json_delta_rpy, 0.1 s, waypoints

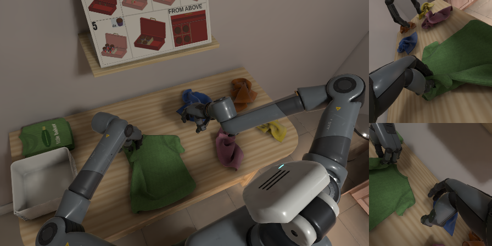R 535 -140 930, -1 0 -100, 97 25 -1, 55, tips 17 11 124, 27 82 124, 6 83 124, -16 83 121. L 570 115 857, -2 16 -99, -14 98 16, 0, tips 17 -47 120, 25 -61 126, 6 -59 124, -13 -53 121. Base. Camera 63 228 1757, 48 -33 -81, -45 -89 10

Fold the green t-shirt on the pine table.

{"right": {"position": {"x": -0.5, "y": -0.5, "z": -0.2}, "thumb": {"thumb_x": 0.1, "thumb_y": 0.0, "thumb_z": 0.0}, "index": {"index_x": 0.4, "index_y": 0.5, "index_z": 0.0}, "middle": {"middle_x": 0.0, "middle_y": 0.2, "middle_z": 0.0}, "ring": {"ring_x": -0.4, "ring_y": 0.4, "ring_z": 0.0}}, "left": {"position": {"x": -2.4, "y": -15.6, "z": -10.0}, "rotation": {"roll": 0.5, "pitch": 0.0, "yaw": -0.2}, "thumb": {"thumb_x": 4.8, "thumb_y": -24.1, "thumb_z": -13.3}, "index": {"index_x": -2.0, "index_y": 24.0, "index_z": -10.2}, "middle": {"middle_x": 0.0, "middle_y": 10.6, "middle_z": -4.9}, "ring": {"ring_x": -0.2, "ring_y": 0.1, "ring_z": 0.0}}, "base": {"forward": -0.1, "left": 0.0, "turn_left": 0.0}}
